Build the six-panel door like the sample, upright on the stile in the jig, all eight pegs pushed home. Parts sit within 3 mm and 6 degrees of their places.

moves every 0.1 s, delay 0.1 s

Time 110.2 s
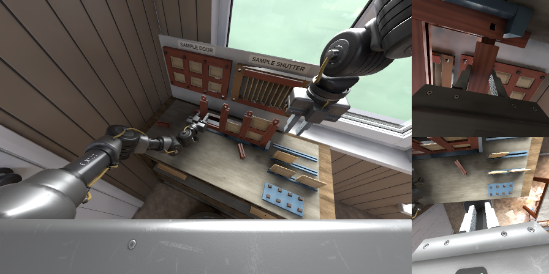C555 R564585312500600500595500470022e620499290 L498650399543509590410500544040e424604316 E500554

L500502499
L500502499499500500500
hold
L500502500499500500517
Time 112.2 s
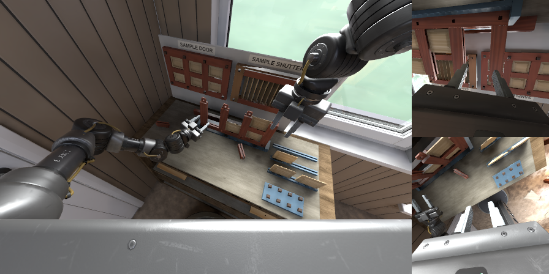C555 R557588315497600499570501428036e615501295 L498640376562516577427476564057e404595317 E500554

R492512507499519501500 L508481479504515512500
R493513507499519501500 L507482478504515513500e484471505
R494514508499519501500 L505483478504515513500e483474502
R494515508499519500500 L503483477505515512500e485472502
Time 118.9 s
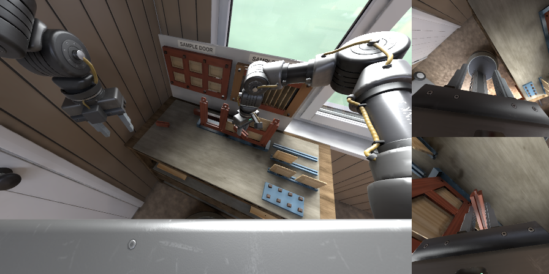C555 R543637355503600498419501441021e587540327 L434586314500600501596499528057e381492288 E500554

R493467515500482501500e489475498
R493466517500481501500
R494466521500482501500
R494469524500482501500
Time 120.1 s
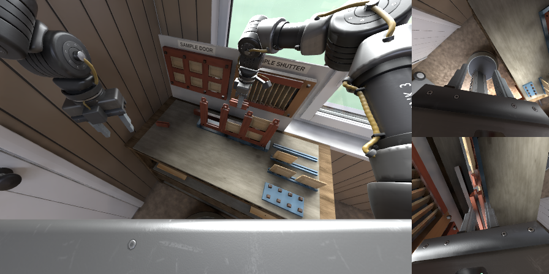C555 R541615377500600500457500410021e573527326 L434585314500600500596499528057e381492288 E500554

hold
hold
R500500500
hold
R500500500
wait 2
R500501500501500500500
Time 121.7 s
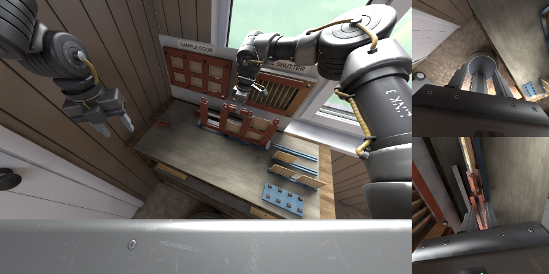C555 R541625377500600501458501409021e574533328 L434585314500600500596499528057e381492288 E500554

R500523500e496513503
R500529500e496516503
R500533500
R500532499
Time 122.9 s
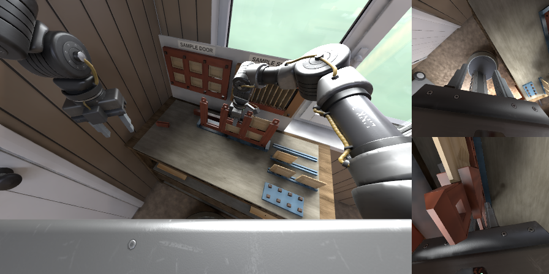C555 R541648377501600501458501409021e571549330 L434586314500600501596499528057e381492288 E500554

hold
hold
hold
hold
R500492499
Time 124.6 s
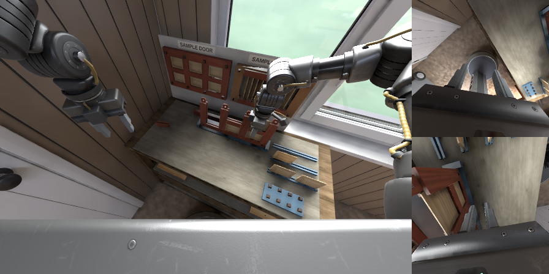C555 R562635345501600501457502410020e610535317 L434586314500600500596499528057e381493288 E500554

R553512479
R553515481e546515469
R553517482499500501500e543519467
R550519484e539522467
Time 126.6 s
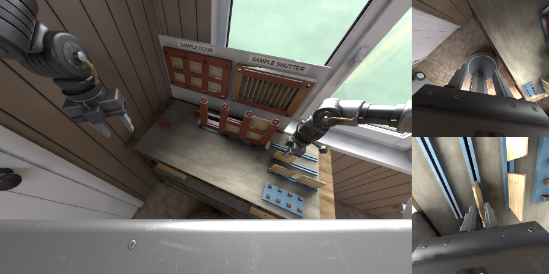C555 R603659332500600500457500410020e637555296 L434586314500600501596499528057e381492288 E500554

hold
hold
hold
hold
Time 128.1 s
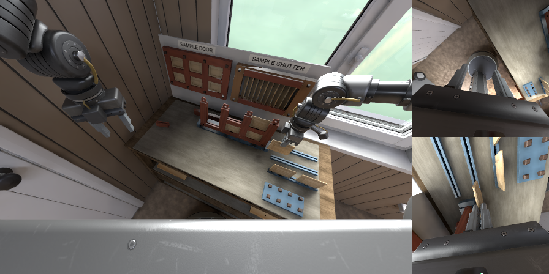C555 R588637336500600500457500410005e631542302 L434585314500600500596500528057e381492288 E500554

R458464518e465474523
R459465522e461468521
R461466527e458467519
R464468531e458474517
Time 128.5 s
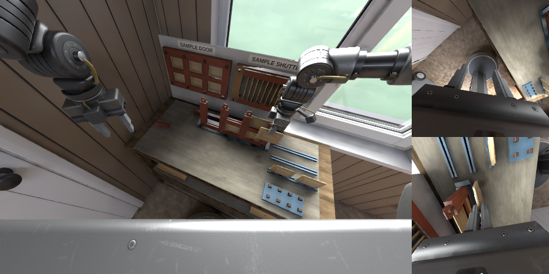C555 R570622344500600500457500410005e617531311 L434585314500600501596500528057e381492288 E500554

R466469535
R467471538
R468473539e449479512
R469475539e446480510
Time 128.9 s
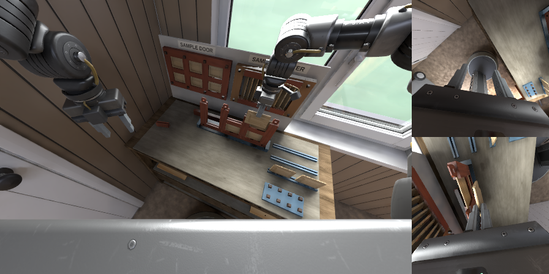C555 R556610358500600500457500410005e599522318 L434586314500600500596500528057e381492288 E500554

R471478536
R473484531
R479493524
R486501516
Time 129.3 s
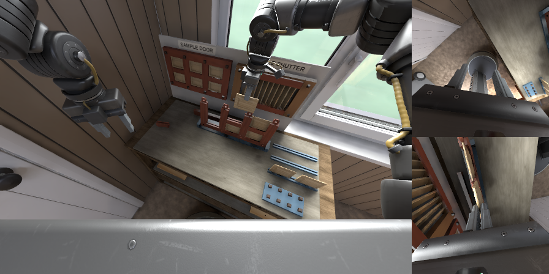C555 R544600373500600500457500410005e578517322 L435586314500600501596499528057e382492288 E500554

R493504508
hold
hold
hold
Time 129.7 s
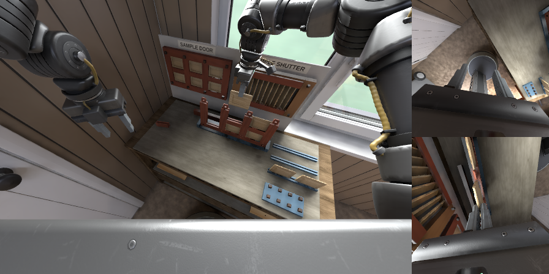C555 R540601377500600500457500410005e570519324 L434586314500600500596499528057e381492288 E500554

hold
R501501500
R501504500
R501510500
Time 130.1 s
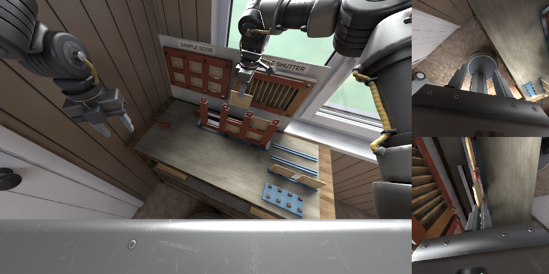C555 R540601377500600500457500410005e571519324 L434586314500600500596499528057e381492288 E500554

R501515500
R501518500
R500518500
R500518500
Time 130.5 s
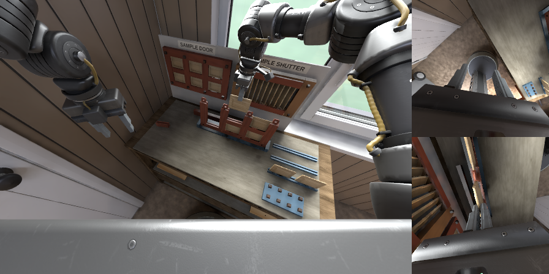C555 R540609377500600500457500410005e572524325 L434586314500600500596499528057e381492288 E500554

R500519499
R500523499
R500526500
R500528500
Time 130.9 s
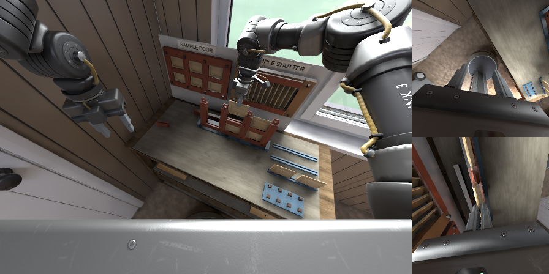C555 R540618377500600500457500410005e572530327 L434585314500600501596499528057e381492288 E500554

R500527500e499513503
R500523500e498512503
R500517499
R500509499
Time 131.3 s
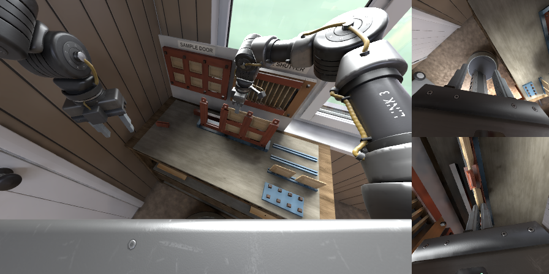C555 R540628377500600500457500410005e572534328 L434586314500600500596499528057e381493288 E500554

hold
hold
R500501500500500500517
hold
hold
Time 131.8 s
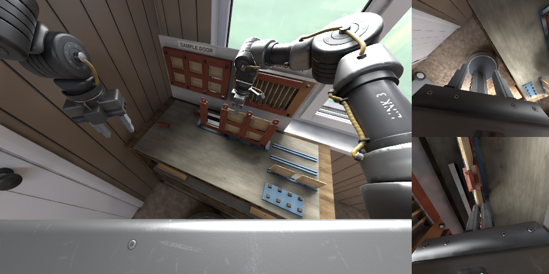C555 R540629377500600500457500410013e572536329 L434586314500600500596499528057e381493288 E500554

hold
R501493499500499500500
R500481499
R500472493500495500500
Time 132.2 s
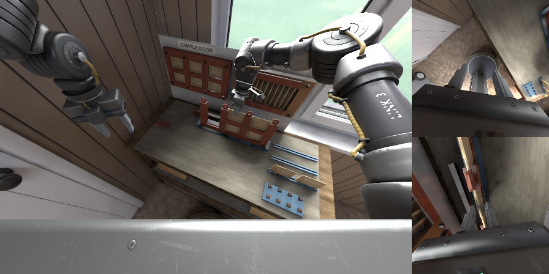C555 R540628377500600500457500410022e572536328 L434586314500600500596499528057e381493288 E500554

R501468484500489500500
R503470477499483500500
R505474475499481500500
R505479474499481500500
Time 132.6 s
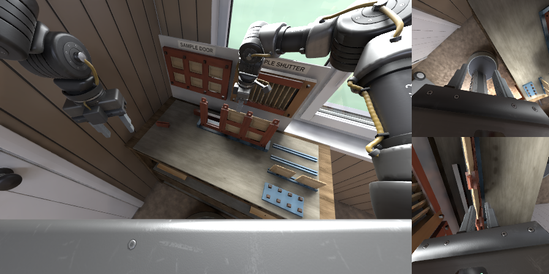C555 R541616372500600500470500404022e577526325 L434586314500600500596499528057e381493288 E500554

R505481475499481500500e517477488
R506482475499481500500e516478487
R506482475499481500500e516480487
R506484474499481500500e516483488
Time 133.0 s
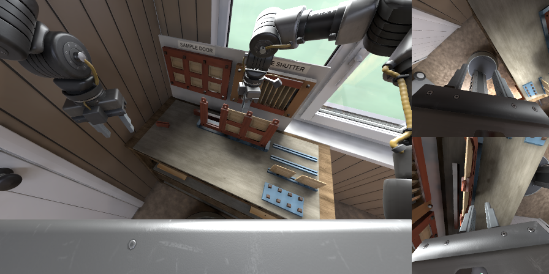C555 R543608361500600500498500400022e585516320 L434586314500600500596499528057e381493288 E500554

R506484474500480500500e516483487
R507485474500481500500e516483486
R507486474499481501500
R507486473499481501500
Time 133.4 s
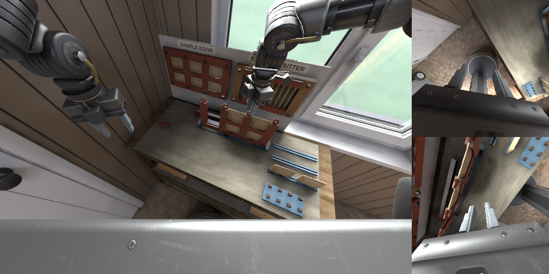C555 R545601350500600500526500403022e591509315 L434585314500600500596499528057e381492288 E500554

R507488473499481500500
R508488473500481500500
R508489473500481500500
R509489473500481500500
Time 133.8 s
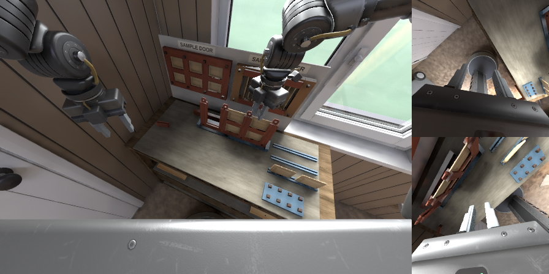C555 R549595337499600500555500416022e600503307 L434586314500600500596499528057e381492288 E500554

R510489472499481500500e514488484
R510490473499481500500e514488483
R511491474500481500500
R513491476500481500500
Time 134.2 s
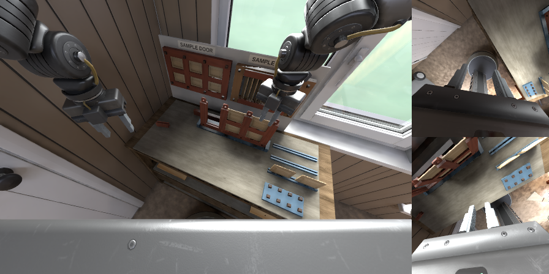C555 R552591326500600499576500435022e606498300 L434586314500600500596499528057e381493288 E500554

R515491478500481500500
R517492480500482500500
R517493484500483500500
R516494487500486500500
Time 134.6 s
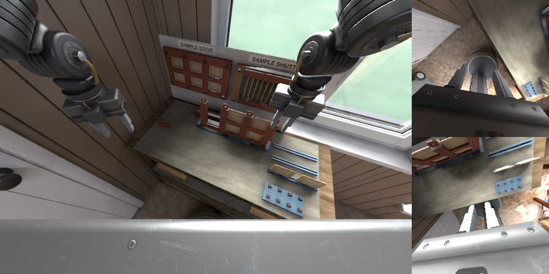C555 R558587318500600500589500455022e612497295 L434585314500600500596499528057e381492288 E500554

R515494489500490500500
R511495492500494499500
hold
hold
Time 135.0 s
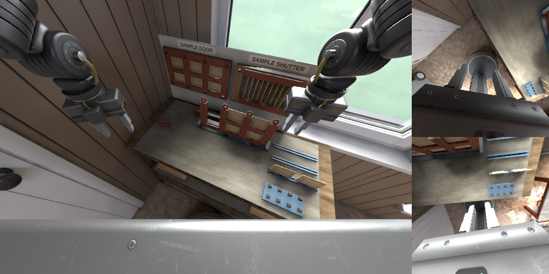C555 R564585313500600500595500470022e618497289 L434585314500600500596499528057e381492288 E500554

R500500501
hold
hold
hold
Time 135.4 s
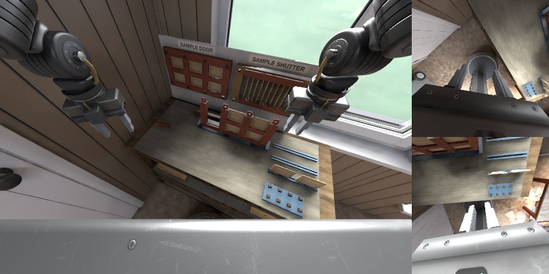C555 R564585313500600500595500470022e619496288 L434586314500600500596499528057e381492288 E500554

hold
B500500496
B500500489
B500500480
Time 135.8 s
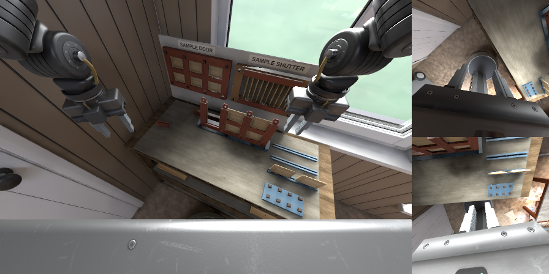C555 R564585313500600500595500470022e619496289 L434585314500600500596499528057e381492288 E500554

B500500472
R502500499 L502499500 B500500465
B500500458
B500500452
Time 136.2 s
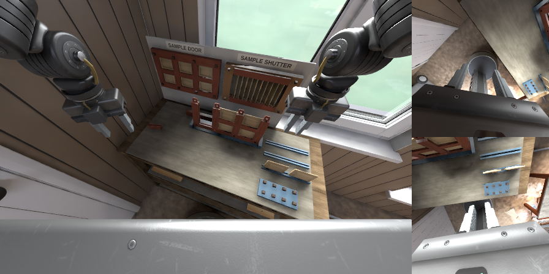C555 R564585313500600500595500470022e619496288 L435585314500600500596499528057e381492288 E500554

B500500445
L500500500 B500500438
L501500500 B500500433
R501500499 B500500428
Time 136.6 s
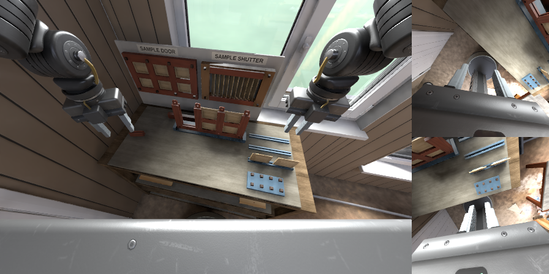C555 R565585313500600500595500470022e619496288 L435585314501600500596499528057e382492288 E500554

B500500425
R501500499 L501500500 B500500422
B500500419
B500500417
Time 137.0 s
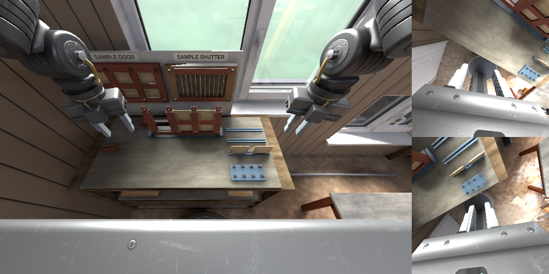C555 R565585313500600500595500470022e619497288 L435586314500600500596500528057e382492288 E500554

B500500417
B500500416
B500500416
B500500416
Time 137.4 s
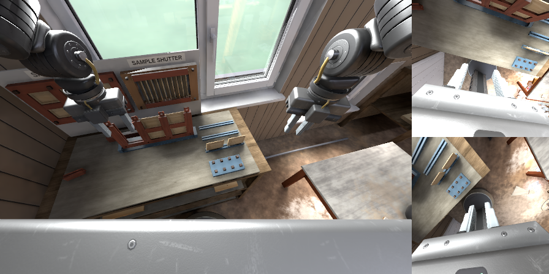C555 R565585313500600500595500470022e619497288 L435586314500600500596500528057e382492288 E500554

B500500419
B500500422
B500500426
B500500430
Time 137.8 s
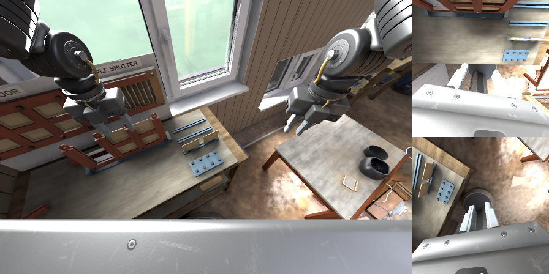C555 R565585313500600500595500470022e621497285 L435586314500600500596500528057e383492292 E500554

B500500433
B500500439
R499500500 B500500445
B500500452
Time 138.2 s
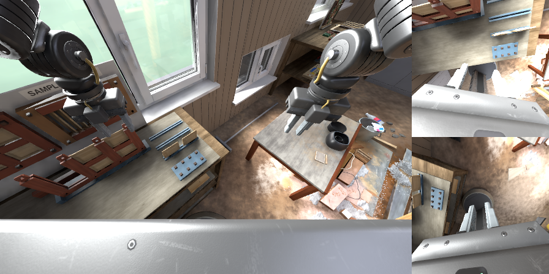C555 R565585313500600500595500470022e619497288 L435586314500600500596500528057e382492289 E500554

L498500499 B500500459
B500500467
B500500473
B500500481
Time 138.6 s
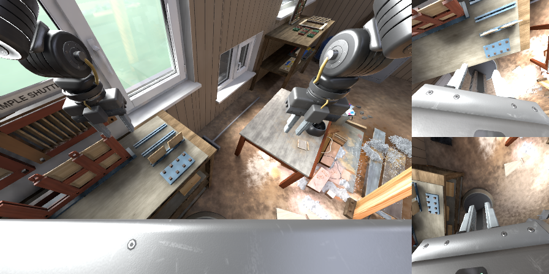C555 R564585313500600500595500470022e619497288 L435585314500600500596500528057e381492288 E500554

B500500490
R499500501 L499500500
hold
hold
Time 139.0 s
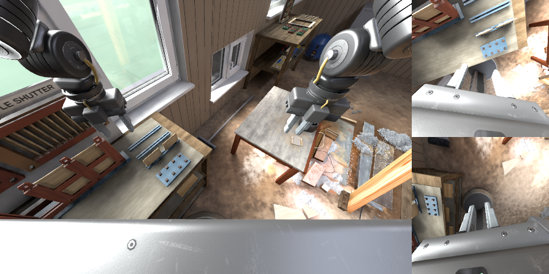C555 R564585313500600500595500470022e618497289 L434585314500600500596500528057e381492288 E500554

hold
hold
hold
E514500
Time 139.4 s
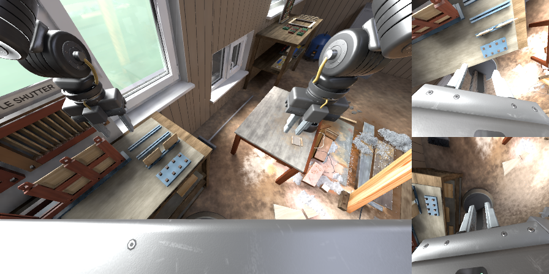C555 R564585313500600500595500470022e619497289 L434586314500600500596499528057e381493288 E500554

E542500
E575500
E601500
E608500
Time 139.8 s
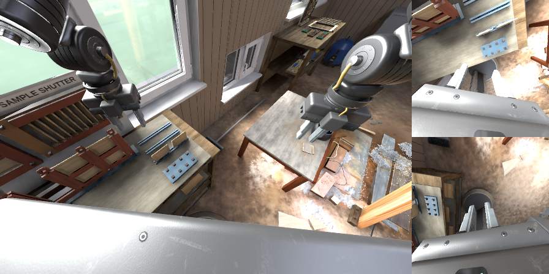C555 R575585303500600500590500457022e625497271 L447586322500600500599499514057e390493304 E508554

E596500
E565500
hold
hold
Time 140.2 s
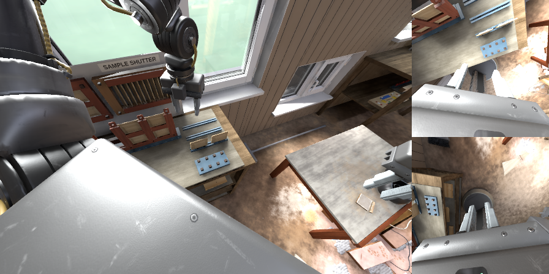C555 R597585266500600500566500424022e631497217 L487586335501600500596499473057e429493341 E532554

hold
hold
hold
hold
L508502505500502500464
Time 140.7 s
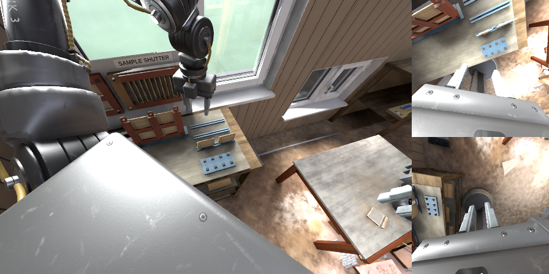C555 R599585262500600500562500421022e630497211 L492586336501600500595499469057e434493344 E534554

L516506511500505499500
L524518517501510499500
L528529520501515498500
L530537521501518498500e530530523
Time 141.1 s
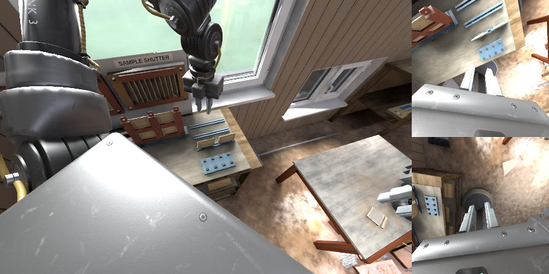C555 R599585262500600500562500421022e630497211 L500590341502600501591499459021e440495347 E534554

L529540520502519497500e529535523
L528541519502519497500e528533519
L527541519502519497500e528530515
L527541519502519497500e527530512
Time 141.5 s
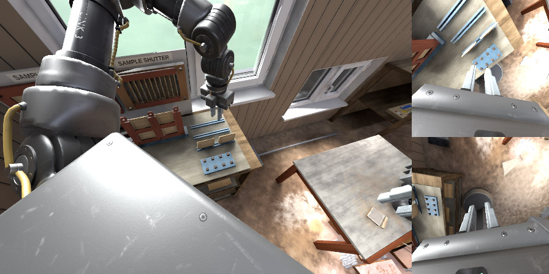C555 R599585262500600500562500421022e630497211 L512607349505600501577497436021e453508356 E534554

L527542518503520497500e524536513
L526543518503520497500e520541513
L525544518503520498500
L524544518503519498500
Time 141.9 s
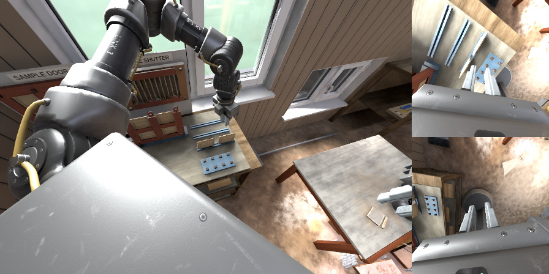C555 R599585262500600500562500421022e630497211 L523625356509600502556497417021e463522361 E534554

L524544516503519497500
L521541514503517497500e516538504
L517536512503513498500e512535503
L511530508502508499500
